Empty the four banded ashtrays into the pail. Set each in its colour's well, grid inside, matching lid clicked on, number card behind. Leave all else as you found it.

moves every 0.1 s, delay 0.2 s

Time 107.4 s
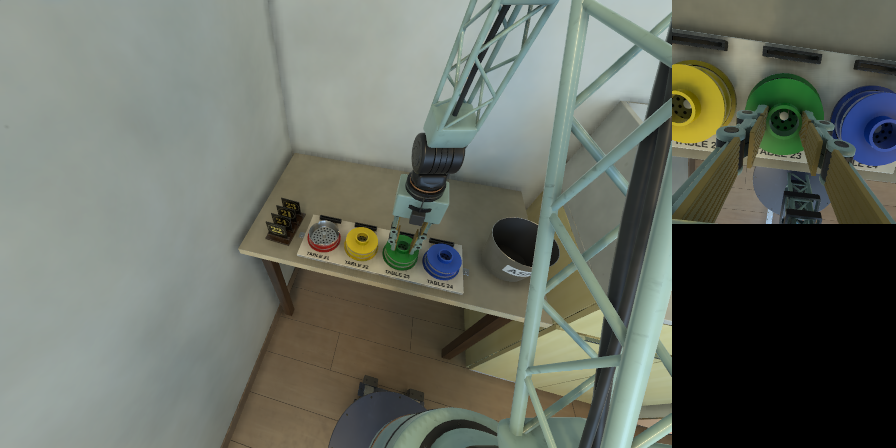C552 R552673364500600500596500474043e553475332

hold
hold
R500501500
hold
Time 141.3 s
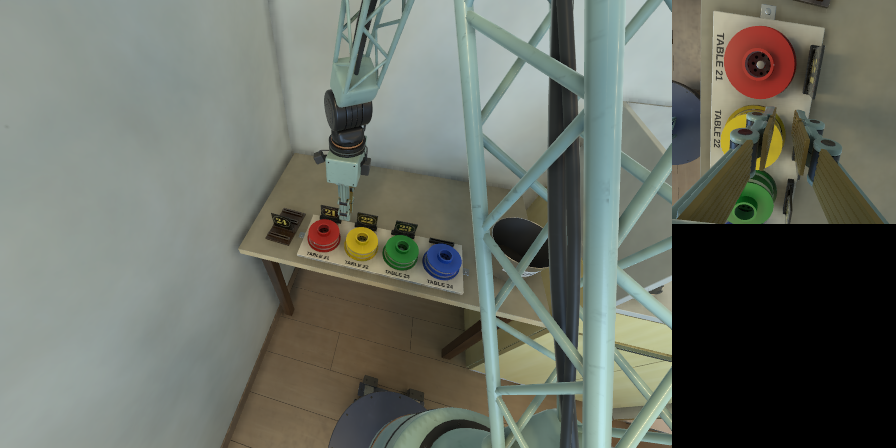C552 R501660388502600500526499596023e520476328

R439500505
R440500505500502503500
R441501504500503503500
R444501504500503502500
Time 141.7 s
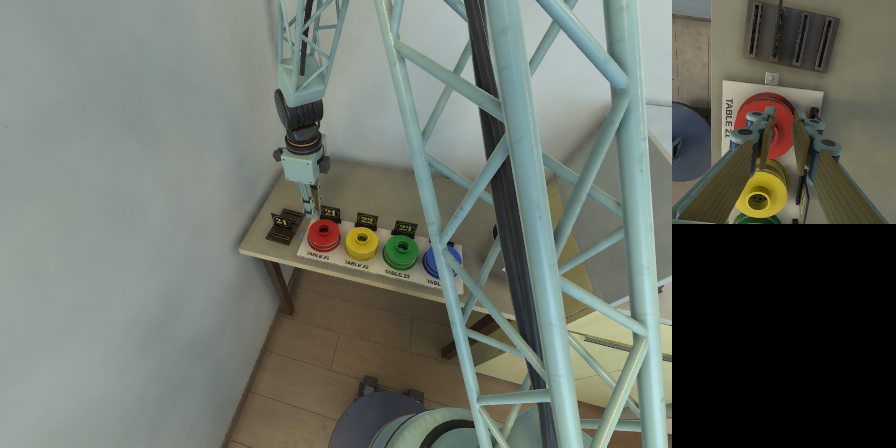C552 R475660390502600500529499596023e505481327

R454501504
R466500503501501502500
R482500502501501503500
hold
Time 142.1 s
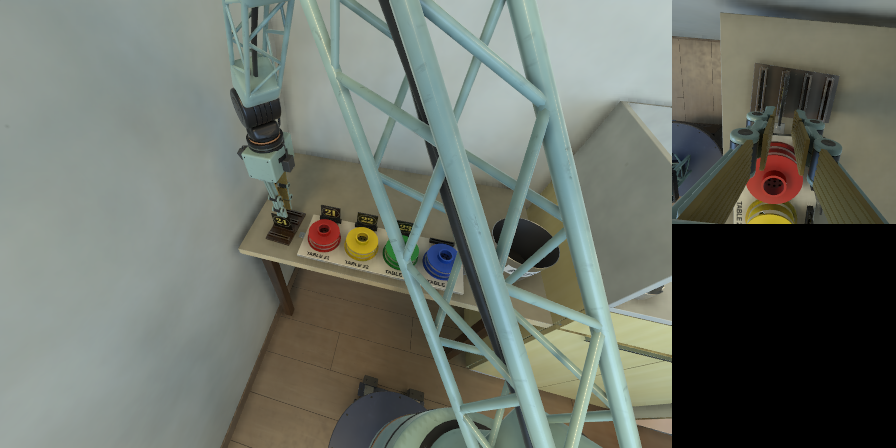C552 R454660392502600500532499595023e493486327

hold
hold
hold
R501511500
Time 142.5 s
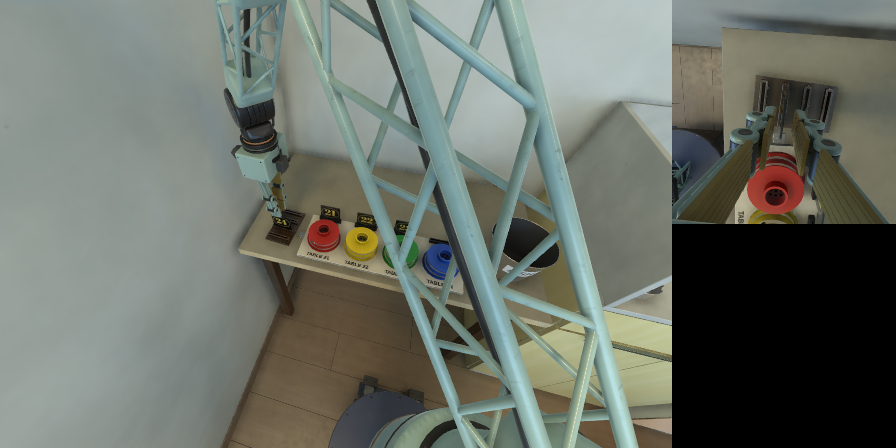C552 R453661392500600500533500595023e493486327

R500522500
R500526500
R500521500
R500512500
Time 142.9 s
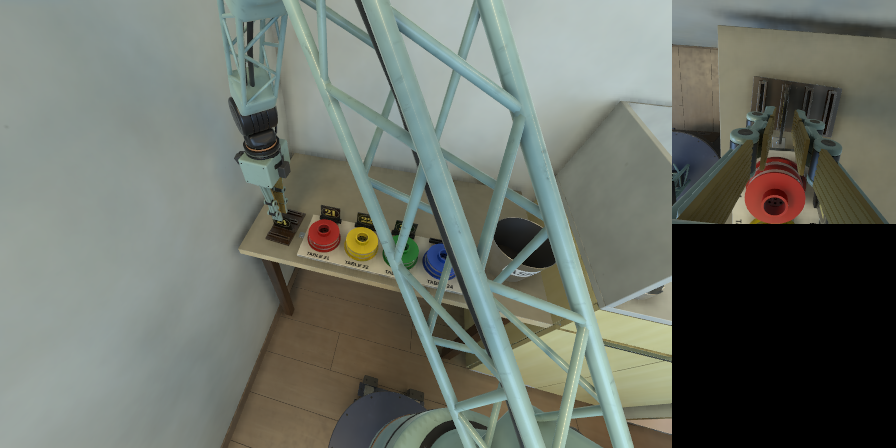C552 R453668392500600500533500595023e491490330

hold
hold
R500500500500500500477
hold
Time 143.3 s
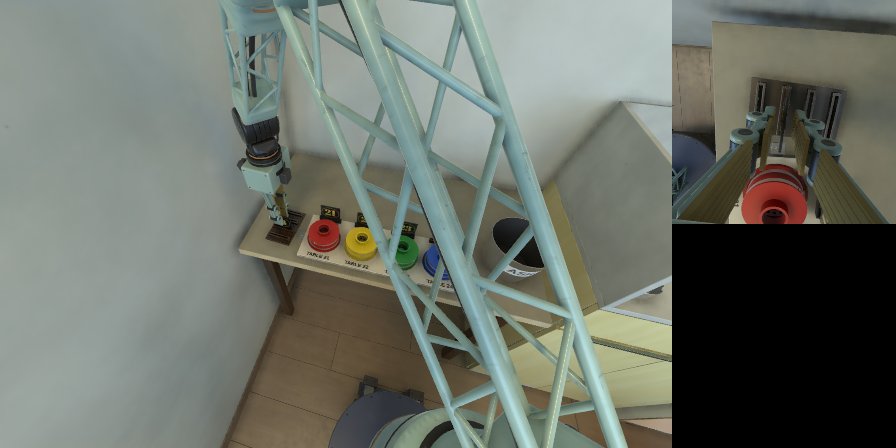C552 R453671392500600500533500595023e490492332

hold
hold
hold
hold
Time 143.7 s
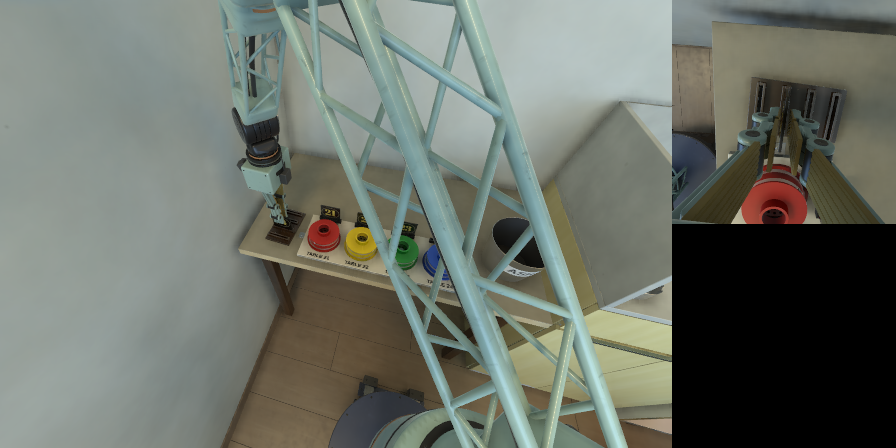C552 R453671392500600500533500595003e490492332

hold
hold
hold
R500494500
R500488500
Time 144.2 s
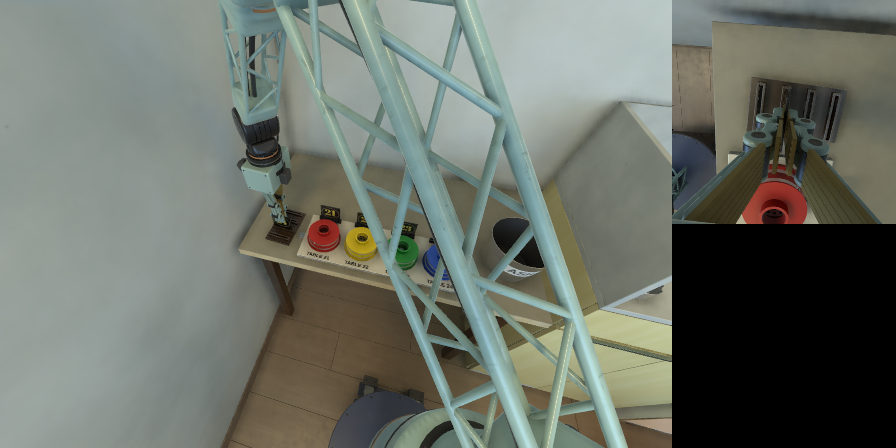C552 R453671392500600500533500595003e490492332

R500485500
R501485500
R503481499
R508476498
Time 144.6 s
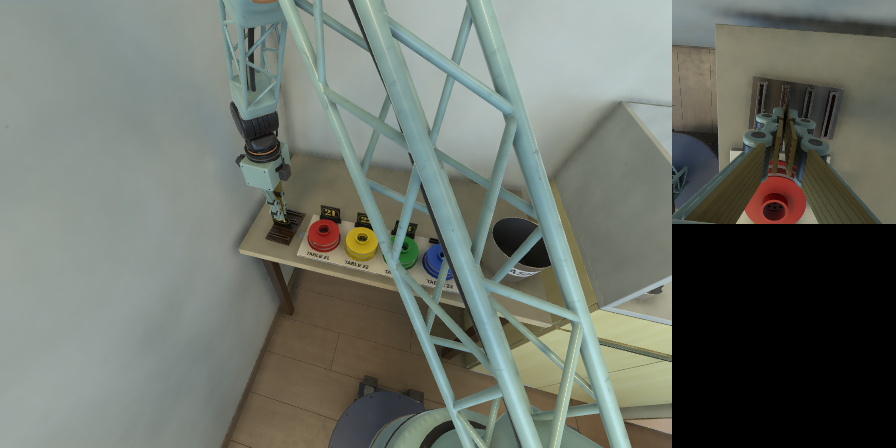C552 R453666392500600501533500595003e492488329

R522471494500498500500
R539470489499497500500
R551475486499497500500
R555483486499497499500
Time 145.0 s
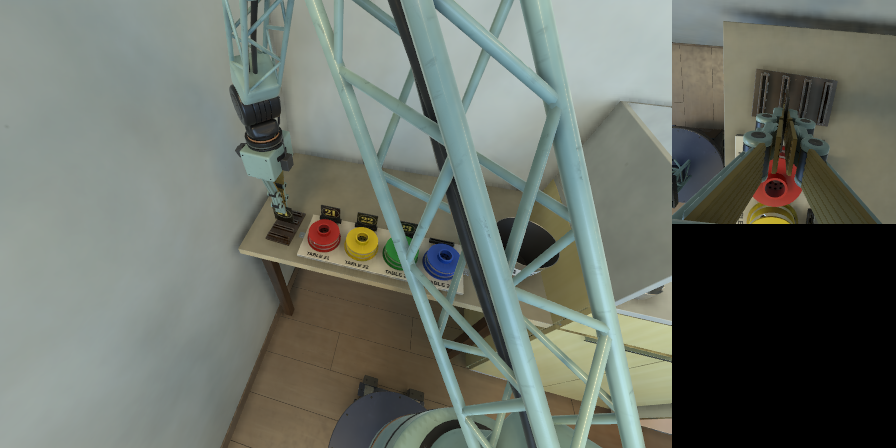C552 R460655390500600501531499595003e501478322

R557488485499497498500
R558488484498497498500
R558490485
R559492487499499498500
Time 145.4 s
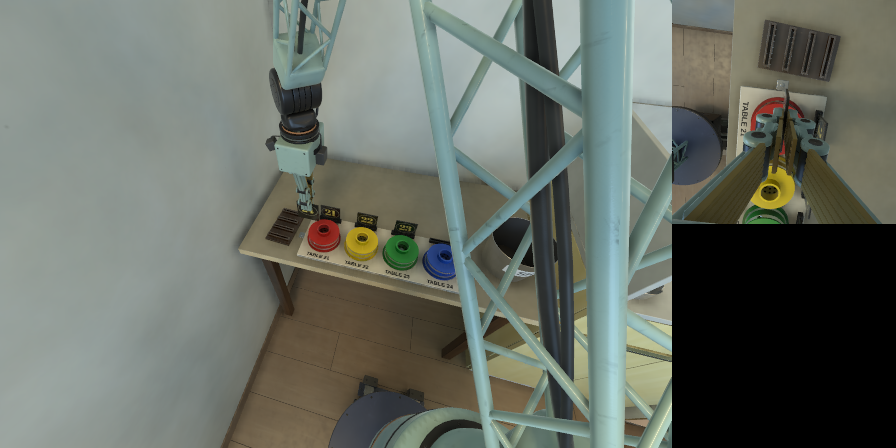C552 R484648383498600501526499597003e517468316

R559495488499499497500
R560498490499499497500
R560502492
R561505493
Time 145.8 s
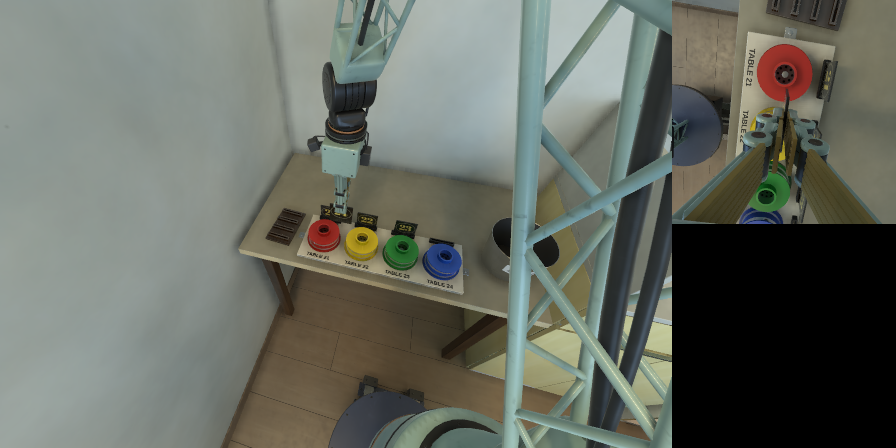C552 R510644378498600501524500597003e532462311

R560508495
R560511498
R560514499
R560516500500501497500
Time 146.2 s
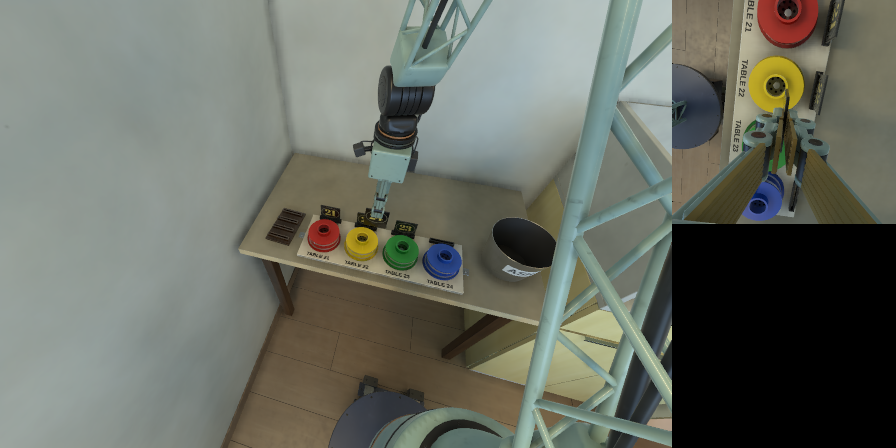C552 R536647375498600500524500597003e547462313

R559518501
R559519502500501497500
R559519502
R557518502500501498500
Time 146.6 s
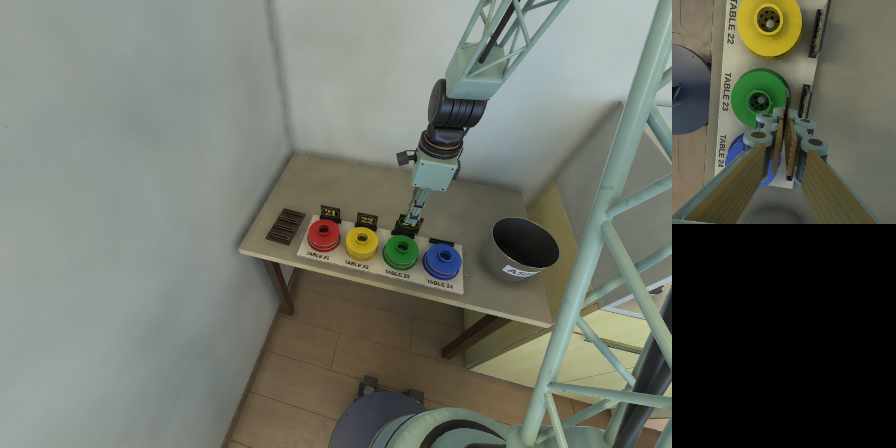C552 R562654375498600500524500597003e562466319

R550516502
R540514501
R523512501
R508510501
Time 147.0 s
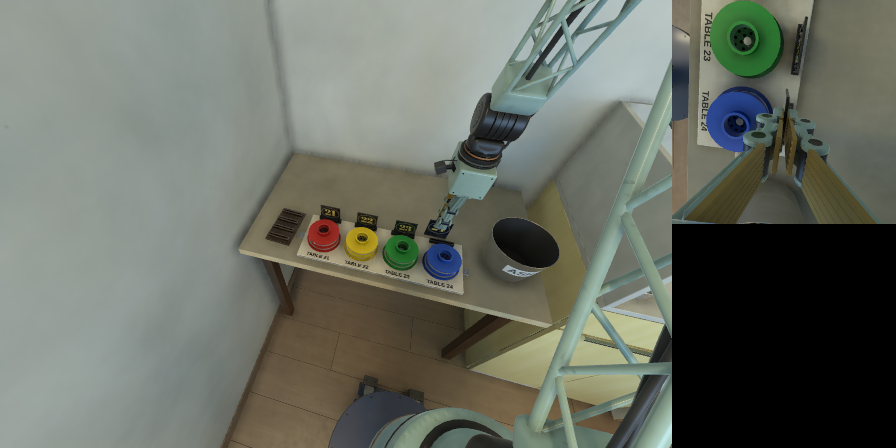C552 R585661375497600500525501597003e576471324

R500508501
R500506500
R500503500
hold
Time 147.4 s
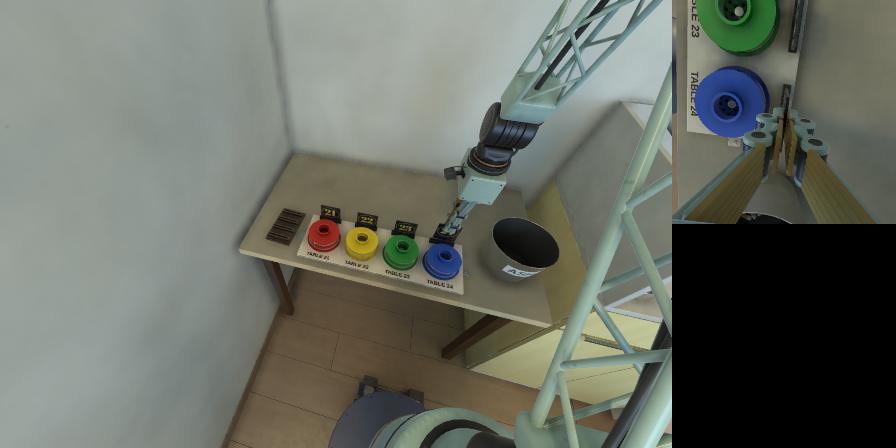C552 R589665375500600500526500597003e577473327

hold
hold
R500502500
R500504500
R500506500
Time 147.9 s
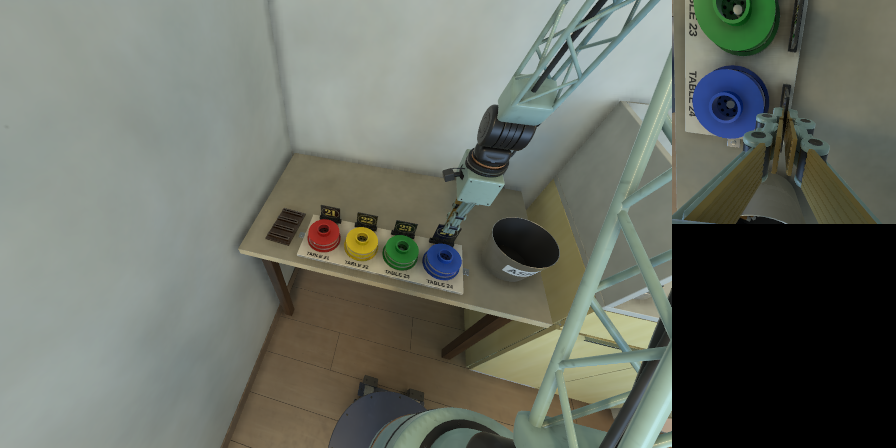C552 R589665376500600500526500597003e577474327

R500507500
R500505500
hold
hold
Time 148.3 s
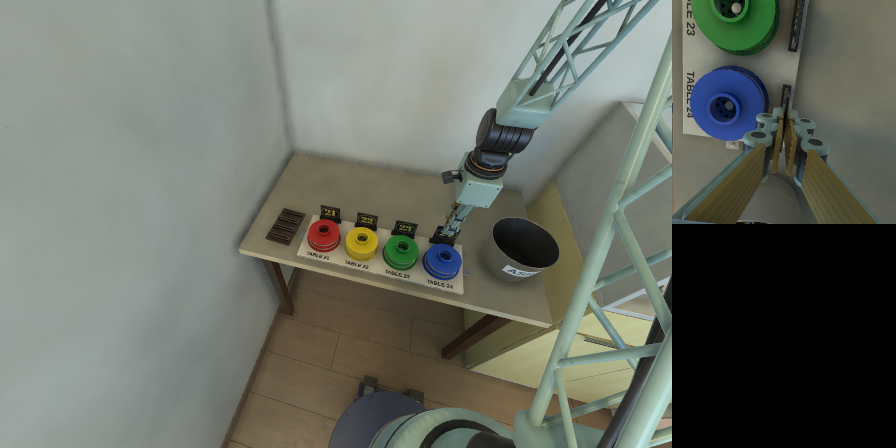C552 R589668375500600500526500597003e578475329

hold
R500504500
R500507500
R500506500
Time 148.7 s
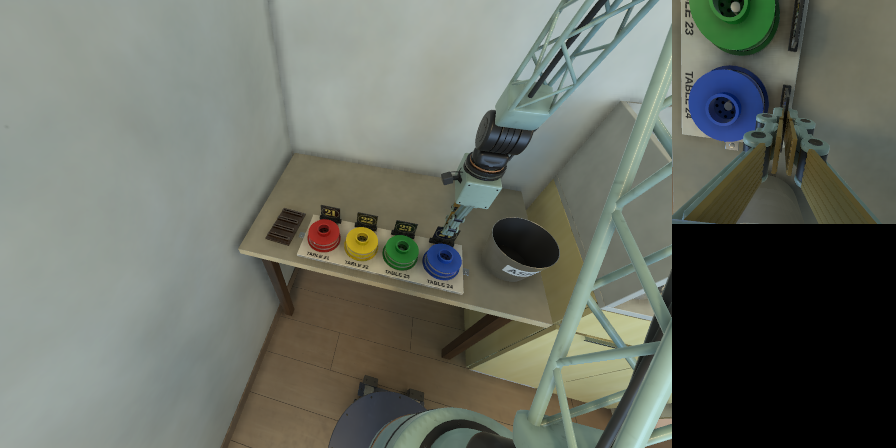C552 R589668376500600500526500597003e578476330

R500503500500500500517
hold
hold
hold
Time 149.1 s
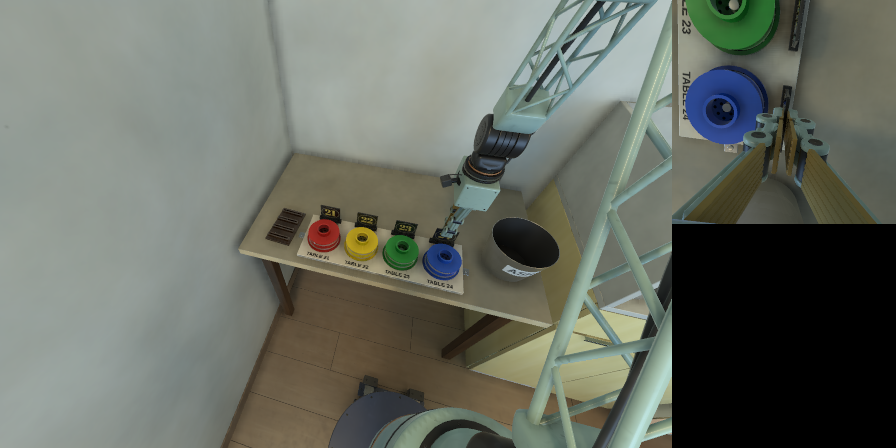C552 R589670376500600500526500597003e578477331

hold
hold
R500498500
R500487500
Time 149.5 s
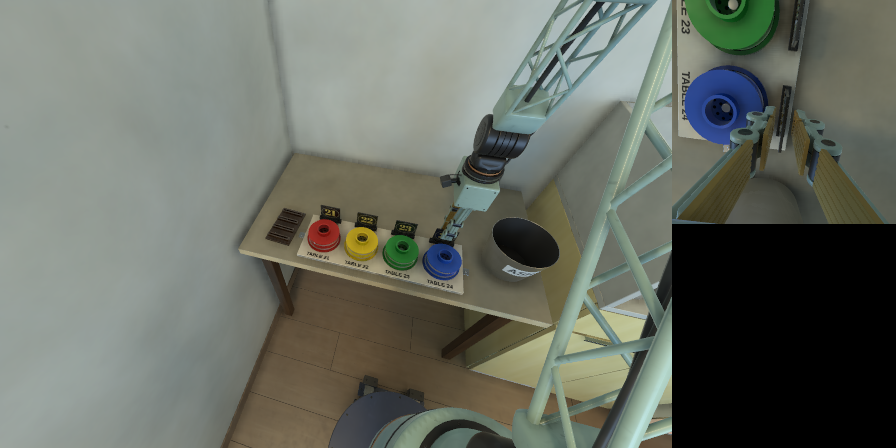C552 R589670376500600500526500597023e578477331

R498473500500500500527
R488458498
R475450496500500500540
R463450494500501500540
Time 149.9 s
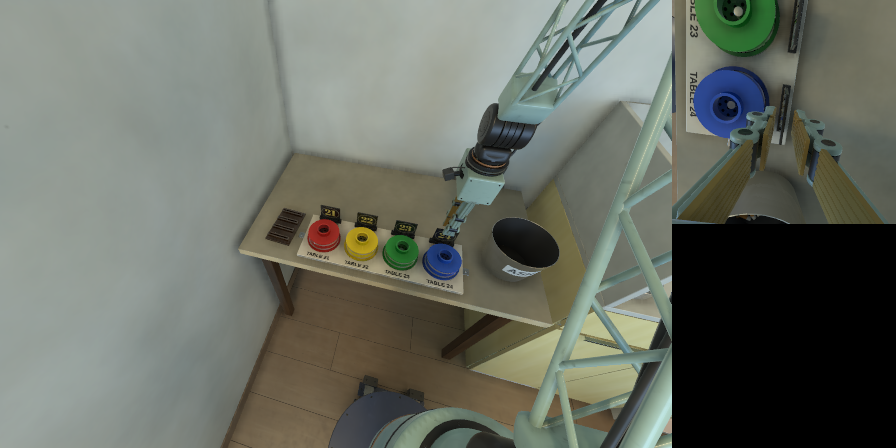C552 R587659375500600501526500597023e575470322

R457457494499500500540
R461469495499500500540
R472479496499500501540
R486490498499500502540
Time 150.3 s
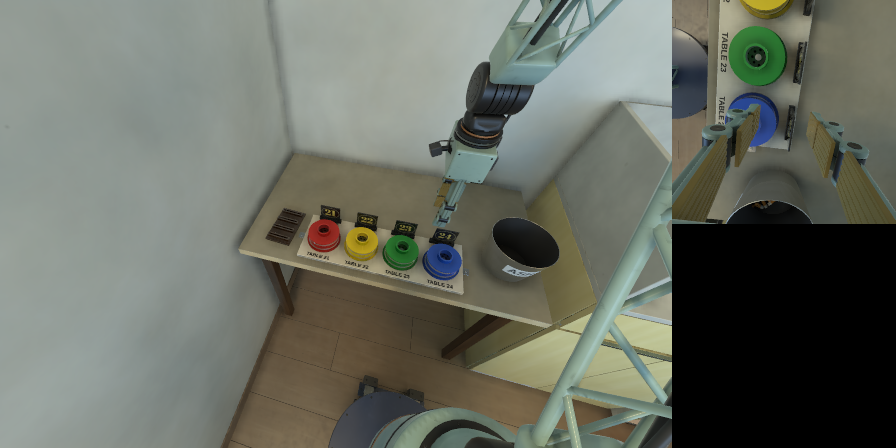C552 R571640373502600501526498597077e562458306

R495497500499500502528
R499500501499500502500
hold
hold
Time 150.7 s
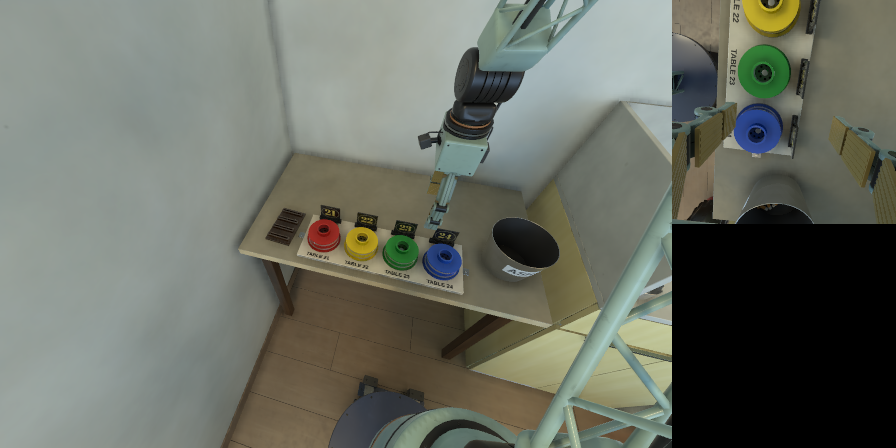C552 R567638372501600500526499597120e560457304

hold
hold
hold
hold
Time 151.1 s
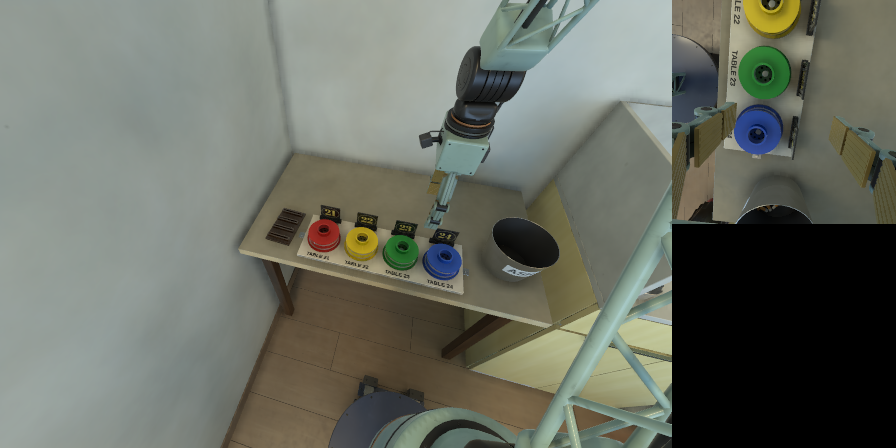C552 R567638372500600500526500597120e560457304

hold
hold
hold
hold
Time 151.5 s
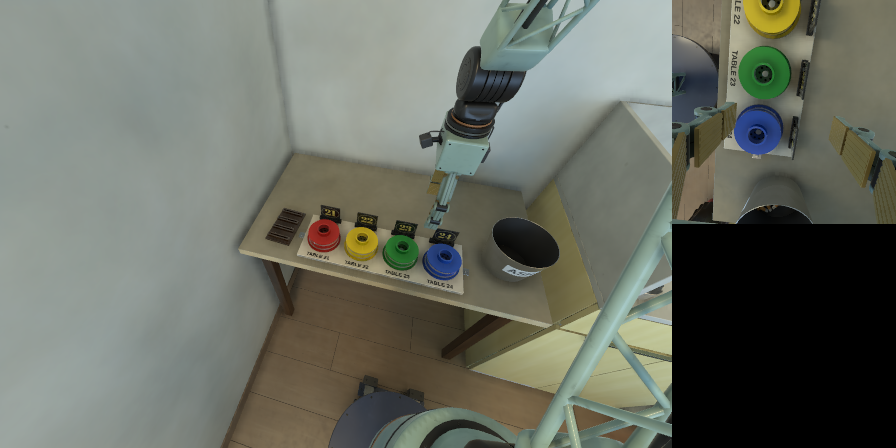C552 R567638372500600500526500597120e560457304

hold
hold
hold
hold
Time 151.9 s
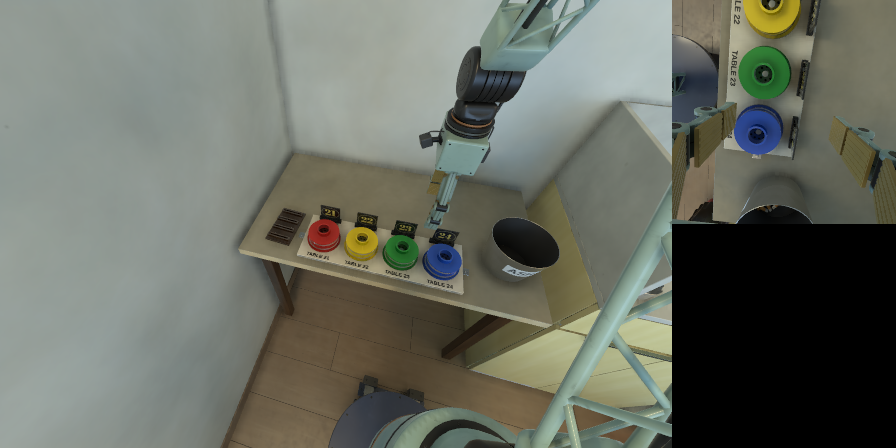C552 R567638372500600500526500597120e560457304

done
